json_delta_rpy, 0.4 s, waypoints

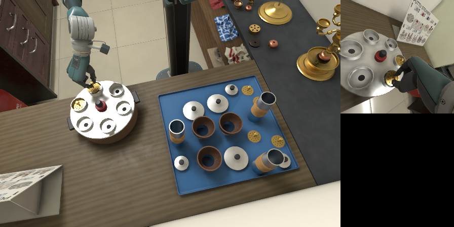R 270 -528 136, -6 5 -100, 59 -80 -8, 1, tips 16 34 124, 16 55 125, 6 45 62, -10 43 56, -22 42 51. Base. Camera 825 -373 811, -41 12 -90, 37 93 -5

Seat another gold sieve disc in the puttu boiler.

{"arm": {"position": {"x": 0.4, "y": 0.8, "z": -13.8}, "grip": 0.00, "thumb": {"thumb_x": 1.4, "thumb_y": 16.7, "thumb_z": -5.8}, "index": {"index_x": 2.0, "index_y": -14.0, "index_z": -5.8}, "middle": {"middle_x": 0.0, "middle_y": -0.7, "middle_z": 0.9}, "ring": {"ring_x": -0.1, "ring_y": 0.2, "ring_z": -0.1}, "little": {"little_x": 0.4, "little_y": 0.0, "little_z": -0.1}}, "base": {"forward": 0.1, "left": -0.1, "turn_left": 0.0}}
